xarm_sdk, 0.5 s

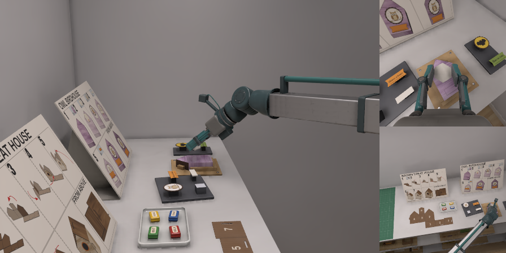R 890 715 85, 37 65 -66, 87 -49 0, 40. Camera -326 796 442, 97 -5 -24, -6 -100 0
arm.set_servo_cartesian([889.8, 714.8, 85.1, -179.9, -48.7, 60.4])
arm.set_gripper_position(354)

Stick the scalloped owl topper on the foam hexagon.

arm.set_servo_cartesian([894.7, 714.7, 77.3, -180.0, -48.7, 60.4])
